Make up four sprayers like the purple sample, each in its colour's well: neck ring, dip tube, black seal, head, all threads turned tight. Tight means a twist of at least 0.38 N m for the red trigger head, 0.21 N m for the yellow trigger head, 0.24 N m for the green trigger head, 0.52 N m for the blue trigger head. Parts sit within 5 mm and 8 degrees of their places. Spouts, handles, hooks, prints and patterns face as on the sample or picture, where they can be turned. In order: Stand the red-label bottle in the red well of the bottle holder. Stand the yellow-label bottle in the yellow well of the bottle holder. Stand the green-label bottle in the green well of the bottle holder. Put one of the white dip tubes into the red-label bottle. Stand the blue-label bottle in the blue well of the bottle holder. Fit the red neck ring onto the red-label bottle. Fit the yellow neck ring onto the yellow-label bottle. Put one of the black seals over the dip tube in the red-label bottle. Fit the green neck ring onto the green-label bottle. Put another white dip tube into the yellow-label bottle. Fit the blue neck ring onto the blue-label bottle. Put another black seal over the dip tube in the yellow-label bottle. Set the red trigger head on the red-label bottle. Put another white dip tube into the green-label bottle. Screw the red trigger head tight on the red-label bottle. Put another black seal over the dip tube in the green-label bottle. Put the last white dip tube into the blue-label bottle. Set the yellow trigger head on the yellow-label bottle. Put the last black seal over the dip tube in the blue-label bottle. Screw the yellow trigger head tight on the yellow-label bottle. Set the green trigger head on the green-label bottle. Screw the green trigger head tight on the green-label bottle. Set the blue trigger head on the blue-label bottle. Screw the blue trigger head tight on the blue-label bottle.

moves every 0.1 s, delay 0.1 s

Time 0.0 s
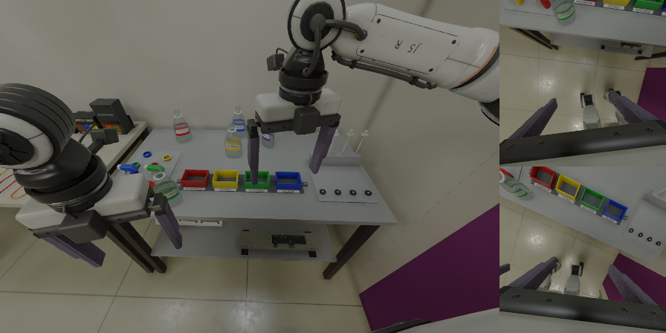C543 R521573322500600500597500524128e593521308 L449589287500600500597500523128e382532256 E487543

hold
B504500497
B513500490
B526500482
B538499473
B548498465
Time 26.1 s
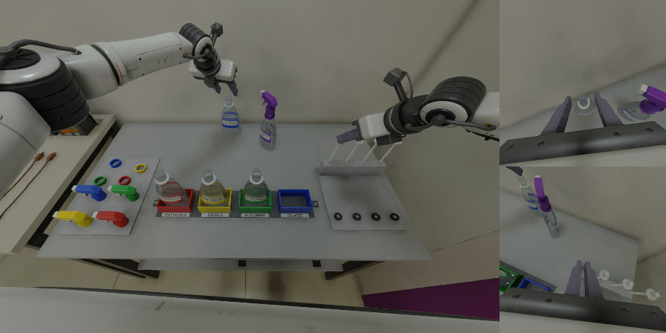C552 R572598353485582556597500526009e630534259 L480593412516578561597500474056e431533307 E503552

hold
L501500501
hold
hold
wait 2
L501507500
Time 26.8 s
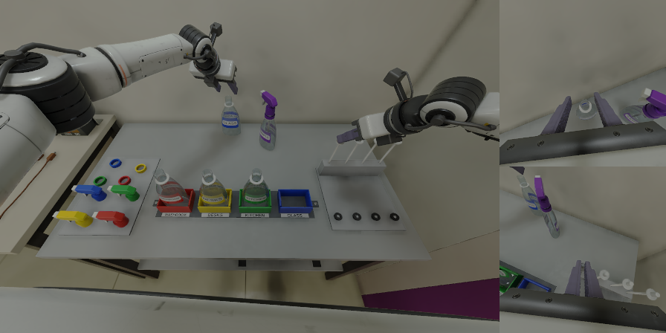C552 R572598353485582556597500526009e630534259 L480592414516577562597500474056e432534307 E503552

L502514500
L502518500
L501518500
L500515500
L500512500
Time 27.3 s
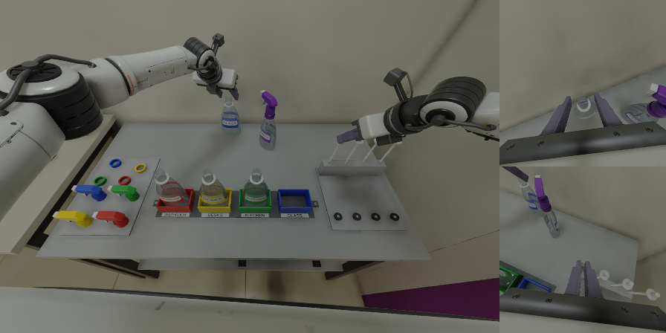C552 R572598353485582556597500526009e630534259 L481599414516577562597500474056e434538307 E503552

L500508500
L500505500
hold
hold
L500500500500500500466
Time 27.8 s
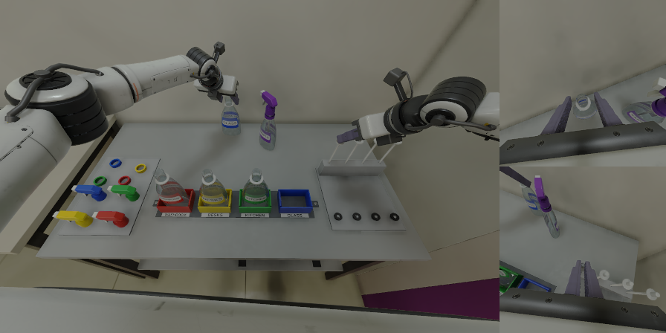C552 R572598353485582556597500526009e630534259 L481603414516577562597500474056e434540307 E503552

hold
hold
hold
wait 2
L500499500
L500493500500500500495
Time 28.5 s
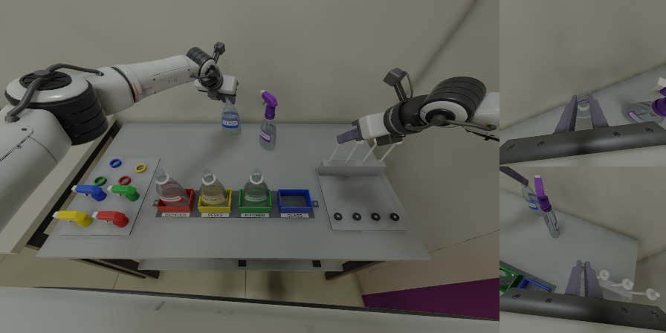C552 R572598353485582556597500526009e630534259 L481603414516577562597500474026e434540307 E503552

L501485499
L505474492
L510465483
L516465474
L520469468e487470496
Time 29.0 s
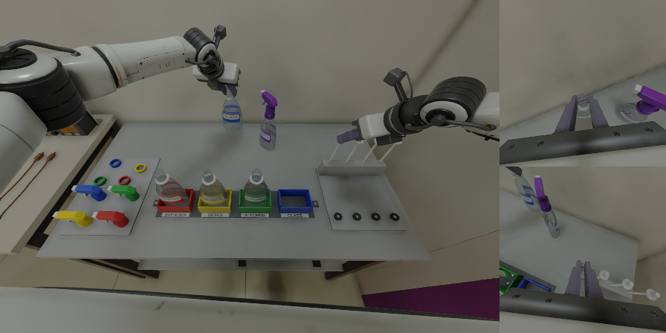C552 R572598353485582556597500526009e630534259 L484591409516576563597501475026e430533307 E503552

L522470465e490471495
L522471464
L523477463
L524483462
L526494460
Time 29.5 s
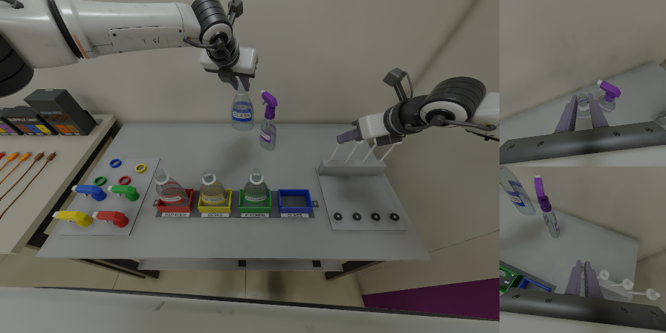C552 R572598353485582556597500526009e630534259 L496576389516576562597500475026e424519304 E503552

L527504458
L527510458
L527510458
L527510457
L527511457
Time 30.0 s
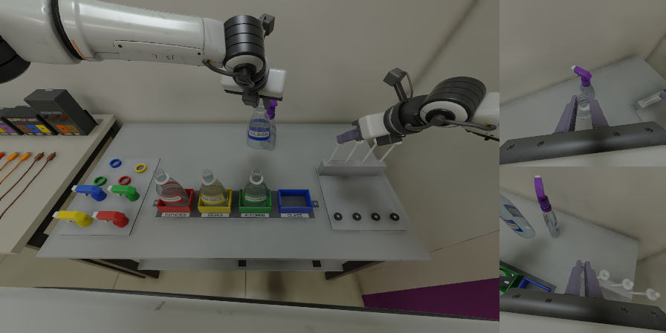C552 R572598353485582556597500526009e630534259 L511579366516576562597500475026e428514304 E503552

L527511458
L527511458
L527510457
L527510458
L527510458
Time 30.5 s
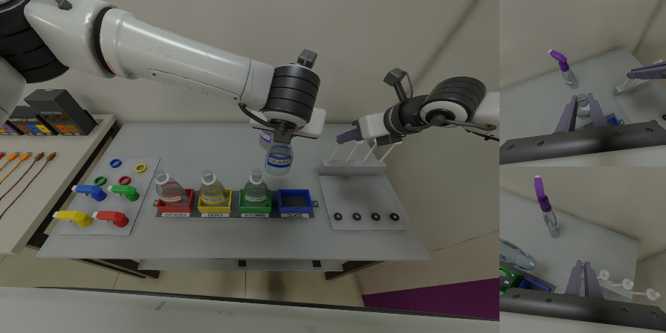C552 R572598353485582556597500526009e630534259 L526584342516576562597500475026e441514305 E503552

L526510460500499499500
L522508466
L517506473
L510504483499501500500
L505502492
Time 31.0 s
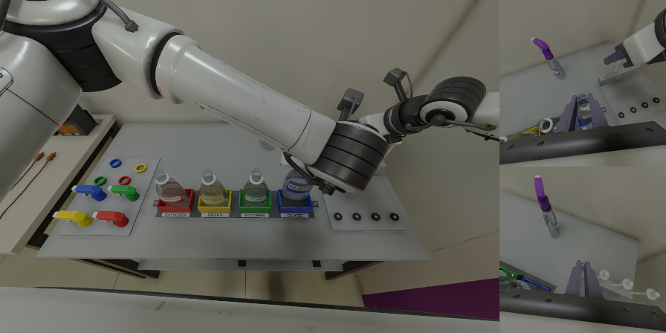C552 R572598353485582556597500526009e630534259 L538589323516576563597500475026e458515303 E503552

hold
hold
hold
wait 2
L500507500
L500513500
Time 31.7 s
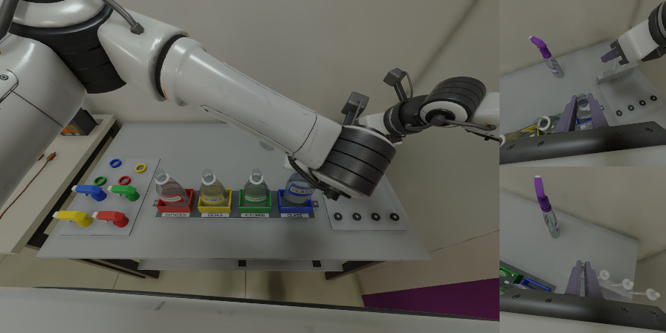C552 R572598353485582556597500526009e630534259 L539589323516577562597500475026e459516303 E503552

L500516500
L500517499
L500517499
L500515500
L500512500
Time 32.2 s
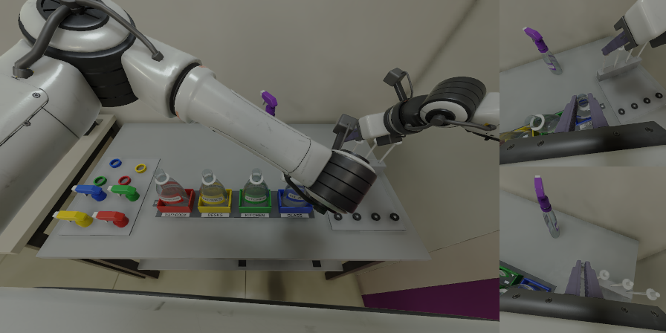C552 R572598353485582556597500526009e630534259 L539599322516577562597500475026e461520303 E503552

L500509500
L500506500
L500503500500500500529
L500501500
hold
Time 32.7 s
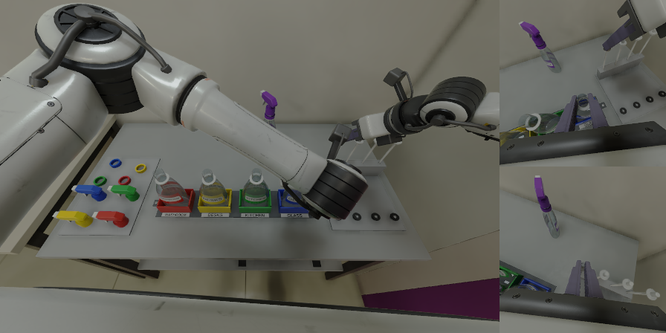C552 R572598353485582556597500526009e630534259 L539602322516577562597500475026e462523304 E503552

hold
hold
hold
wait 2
L500493500
L499484500500499500500
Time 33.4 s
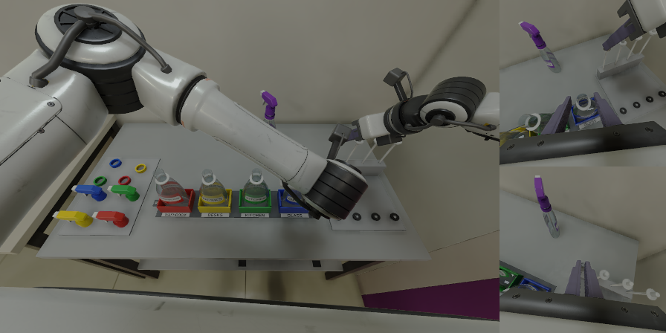C552 R572598353485582556597500526009e630534259 L539602322516577562597500475055e462523304 E503552

L492475501499498501500
L483472502498496501500
L468481505496493501500
L453494507495490501500
L447500508494488501500
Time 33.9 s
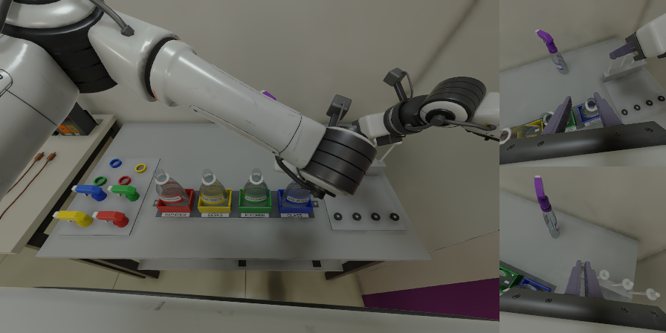C552 R572598353485582556597500526009e630534259 L531591323511579560598500481055e454516304 E503552

L445502508493488501500
L445502507492488501500
L445502507493487500500
L446502507493487500500
L446502507493488500500
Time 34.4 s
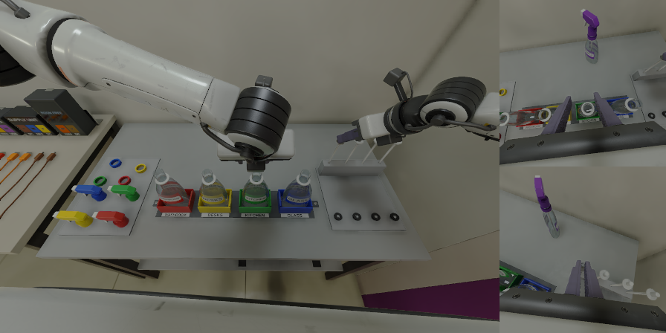C552 R572598353485582556597500526009e630534259 L501592327499586551600499504055e429515304 E503552

L446502507493488500500
L446502507493487500500
L446502507493487499500
L446502507493488498500
L447503507493488498500e462503476
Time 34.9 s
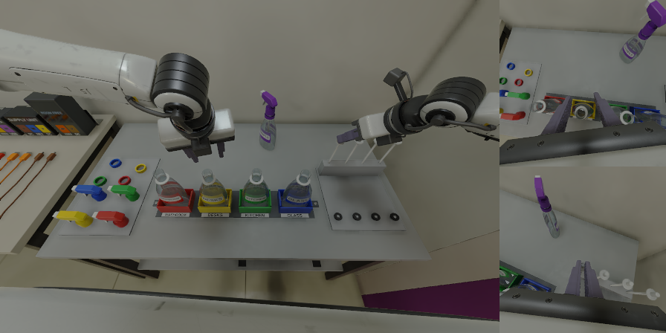C552 R572598353485582556597500526009e630534259 L471593331490592537596499527055e404517296 E503552

L447504507494488498500
L449507507494488498500
L450513506494488498500
L452520506494489498500
L454525506495489498500
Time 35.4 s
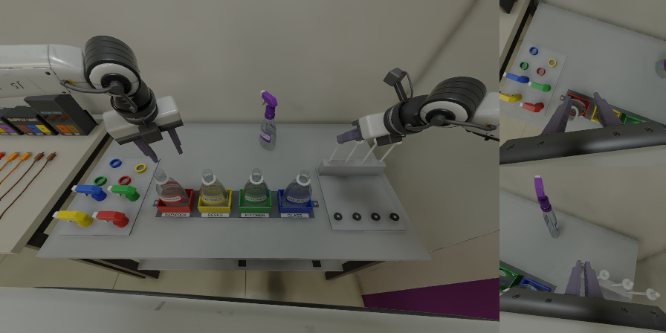C552 R572598353485582556597500526009e630534259 L442596335488597523587499549055e385522282 E503552

L455526506496489497500
L455527506496490497500
L455527506495490497500e489509486
L456526506495489496500e492507489
L456526507496489496500e494509492
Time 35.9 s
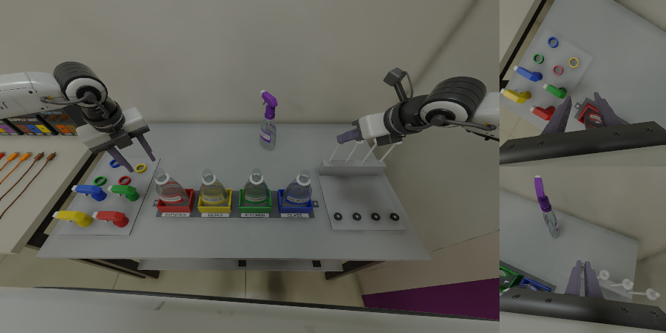C552 R572598353485582556597500526009e630534259 L416611338491599511576500565055e377529273 E503552

L456527507497490496500e496511495
L459530506497490496500e499510499
L463531505497491497500
L470528505498493498500
L477523504499495498500
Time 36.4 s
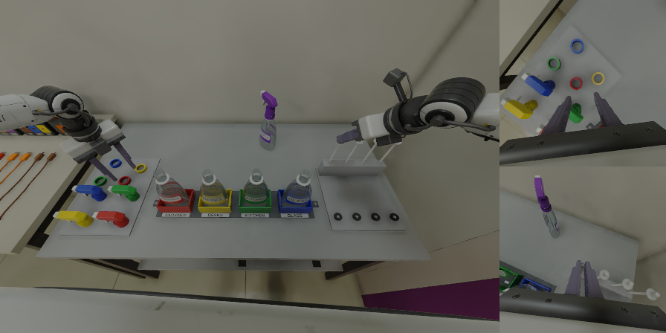C552 R572598353485582556597500526009e630534259 L393627341498600502562500579055e376535272 E503552

L486514502499497499500
L494506501
L498502501500499500500
hold
hold
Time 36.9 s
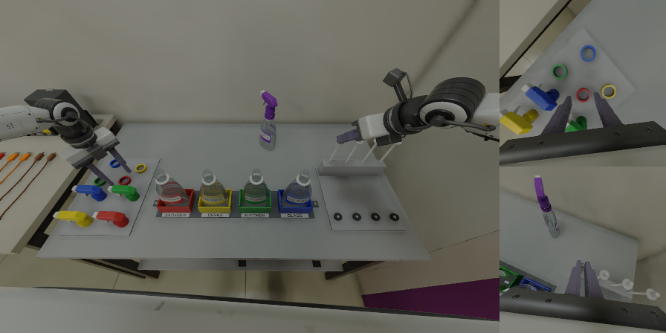C552 R572598353485582556597500526009e630534259 L386634343500600500557500582055e377538274 E503552

hold
hold
L500506501
L501513501
L501516501
L501514501
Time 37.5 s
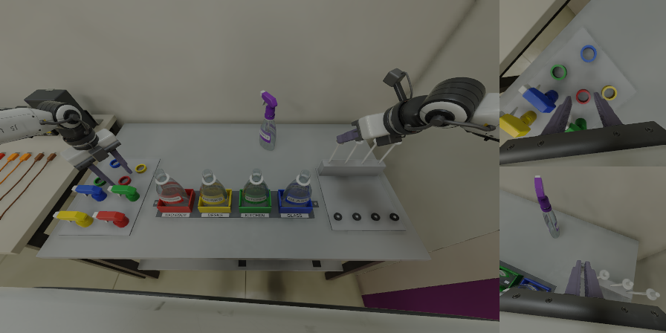C552 R572598353485582556597500526009e630534259 L386637343500600500557500582055e378540275 E503552

L500510500
L500505500
L500502500
hold
L500500500501500500479
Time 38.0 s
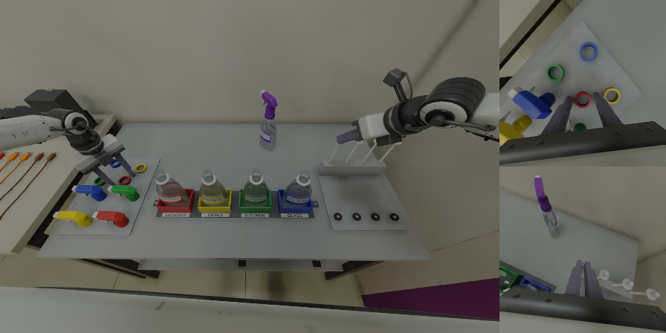C552 R572598353485582556597500526009e630534259 L386642343500600500557500582055e379542276 E503552

hold
hold
hold
hold
hold
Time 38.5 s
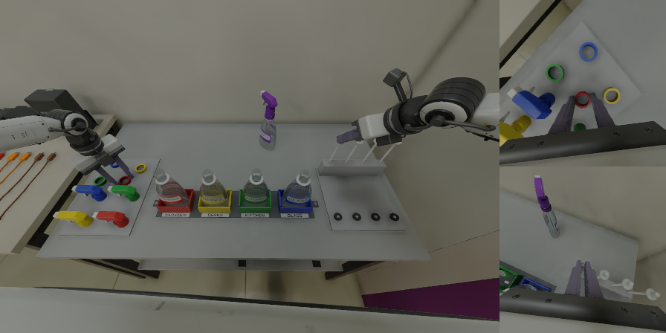C552 R572598353485582556597500526009e630534259 L386642343500600501557499582038e378542275 E503552

L500499500
L500493500
L502484499
L509471496500496500500
L517461493499492500500
L527459489499488500500
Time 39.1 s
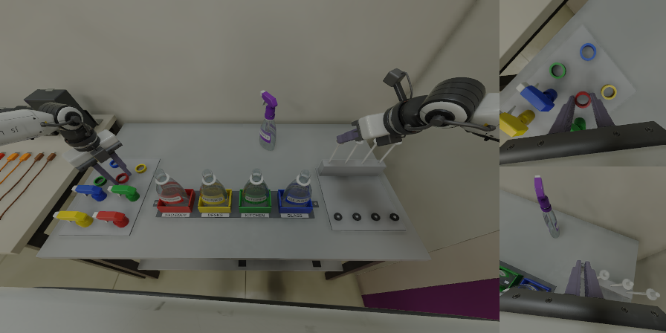C552 R572598353485582556597500526009e630534259 L388635342500600501555499584038e377539273 E503552

L534463486499485500500
L538466485499483500500e497486494
L540467484499481499500e499486497
L540467484500481499500
L540467483499481499500
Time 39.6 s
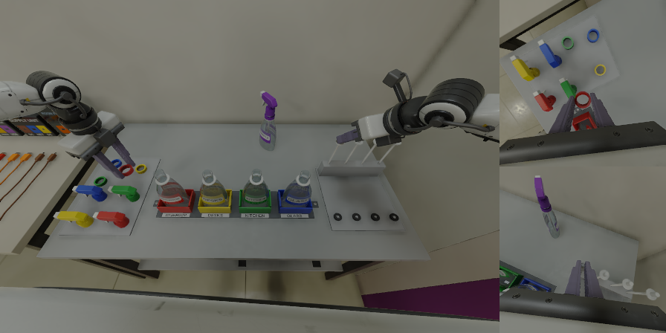C552 R572598353485582556597500526009e630535259 L406614335500600501528499596038e374531269 E503552

L540467484499481499500
L540468485499482500500
L540473484500482500500
L539478485500482499500e510485511
L533486487499485499500e510487511
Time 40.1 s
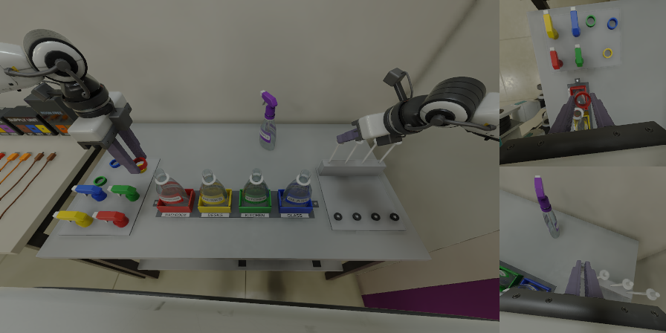C552 R572598353485582556597500526009e630534259 L428596326499600501493499600038e376525272 E503552

L526492490499488499500e509495511
L516497494500492499500e505498506
L507499497500496500500
L503499499
L501500500
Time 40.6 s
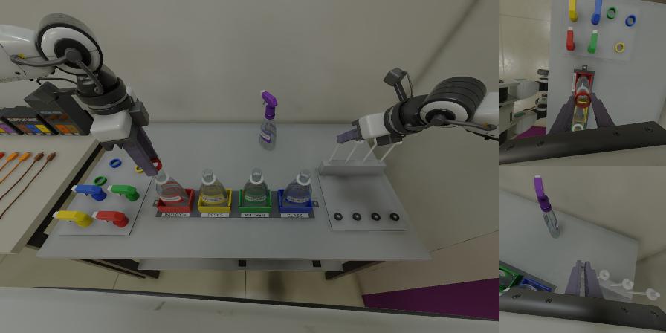C552 R572598353485582556597500526009e630534259 L440592321500600500474500597038e380521276 E503552

hold
hold
hold
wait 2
L499506500
R500499500 L498513501
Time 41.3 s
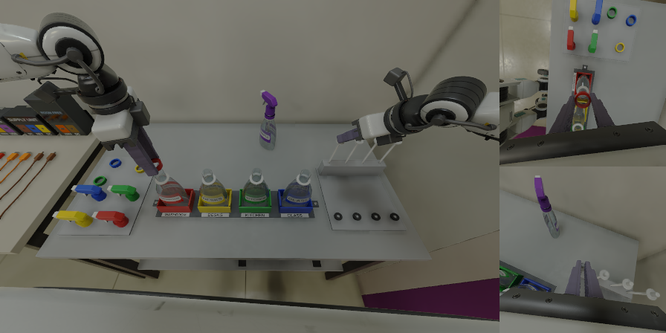C552 R572598353485582556597500526009e630534259 L441592321500600500474500597038e381521277 E503552

R500493500 L499516500
R500483500 L500517500
R499468500 L500516500
R496457499500499500500 L500515500
R485459496499497500500e497483504 L500512500
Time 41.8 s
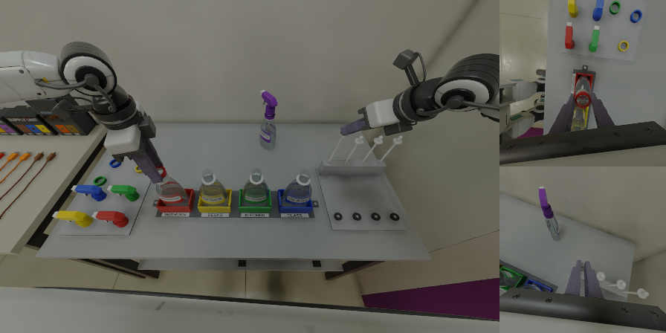C552 R571587353485582556597500526009e630532258 L440601321500600500474500597038e380524277 E503552

R472468494499495500500 L500509500
R459478491500493500500 L500506500
R451484489500491500500 L500503500500500500518
R448486488500490500500 L500501500
R448486488500490500500
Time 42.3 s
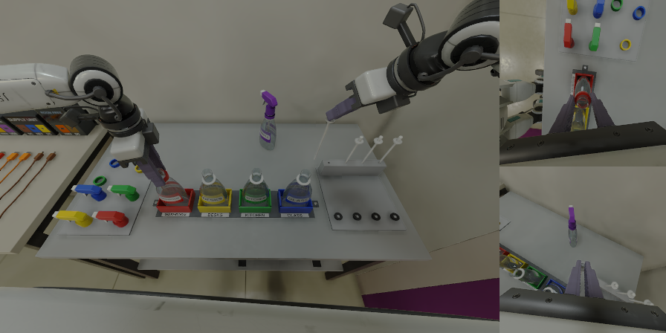C552 R552573349478582553592500538009e626525265 L440604321500600500474500597038e380526278 E503552

R448487488500490500500
R448486488500490500500e477486523
R448486488500489500500e475485522
R448486488500490501500 L500499500
R448486488500490501500 L500494500
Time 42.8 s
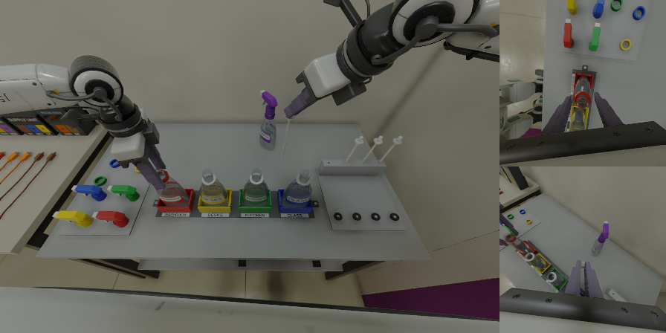C552 R523565342469582548583499556009e614518278 L440604322500600500474500597056e381526278 E503552

R448486487500490500500 L499486500
R448486487500490500500 L496476502
R448486488500490501500 L491471507
R449486488500490501500e465489514 L481482515
R449486488500490501500e463488512 L472498522
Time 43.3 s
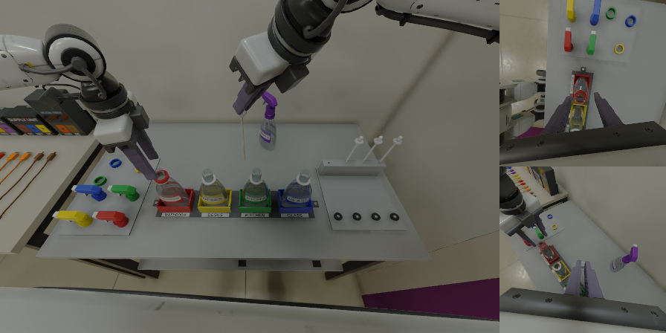C552 R494558335460582541571500570009e595513289 L437594324500600500474500597056e380523276 E503552

R448486487500490500500 L469513525
R448487487500490500500 L470523525
R448490488501490501500 L471529523
R448493487501490501500 L472532523501500500500e502508504
R448495487500490501500 L472533522
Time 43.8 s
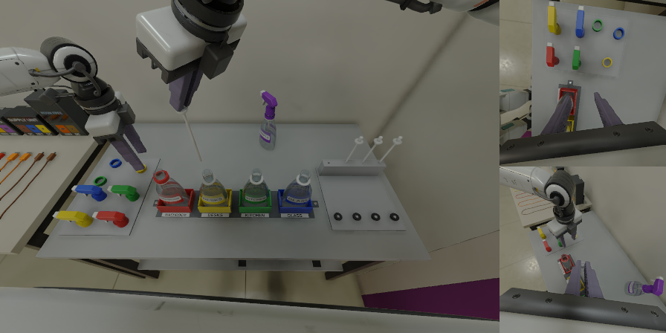C552 R465551328453582532557500582009e572508295 L421604337500600499474501597056e379527276 E503552

R450496488500490501500 L472532522
R457497489500491501500 L473533522
R467498492501493501500 L473533522
R480498495 L474532522
R490499498500499500500 L475531522
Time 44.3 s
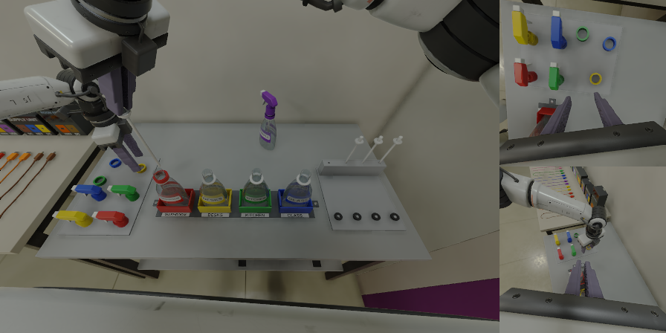C552 R442549322448582524543500590009e551508295 L405622349500600500474500597056e382533280 E503552

R497499500500499500500 L478526518
L483520514
R501500499500500501500 L490512509
R500500499 L496506504
L498502502
